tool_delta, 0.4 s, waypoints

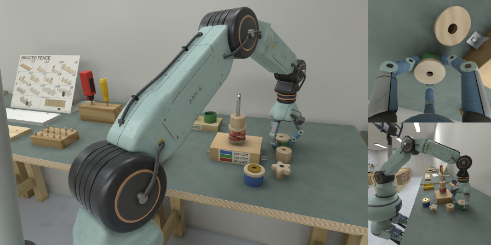R 325 430 797, 0 100 0, -94 0 35, 48, tips 0 -32 147, 28 16 146, -28 16 147. Base. Camera 458, -2 40 92, 100 5 0

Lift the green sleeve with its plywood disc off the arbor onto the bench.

R500500501500500500505t500496500i503502500m497502500
